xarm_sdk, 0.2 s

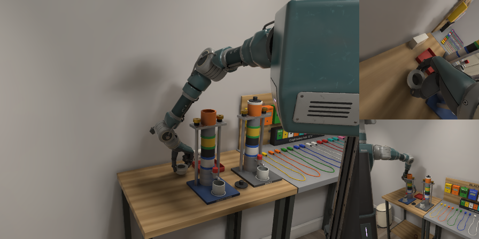R 420 -503 41, 0 0 -100, -57 -82 0, 54, tips 15 10 125, 24 80 125, 6 79 125, -10 40 61, -21 40 55. Base. Camera 169 578 595, 22 -93 -29, -97 -23 -1
arm.set_servo_cartesian([419.6, -502.6, 41.4, -179.9, 0.1, -34.8])
arm.set_gripper_position(480)
arm.move_thumb(15.4, 10.1, 124.6)
arm.move_index(23.7, 79.6, 125.5)
arm.move_middle(6.4, 79.1, 125.3)
arm.move_ring(-9.5, 40.4, 60.6)
arm.move_little(-20.5, 39.5, 54.9)
base.move(0.0, 0.0, 0.0)

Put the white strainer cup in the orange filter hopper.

arm.set_servo_cartesian([419.1, -502.6, 72.4, -179.9, 0.1, -34.8])
arm.set_gripper_position(347)
arm.move_thumb(16.3, 32.0, 121.6)
arm.move_index(22.6, 69.2, 124.4)
arm.move_middle(6.3, 67.5, 122.4)
arm.move_ring(-10.4, 40.4, 58.2)
arm.move_little(-20.4, 39.5, 53.3)
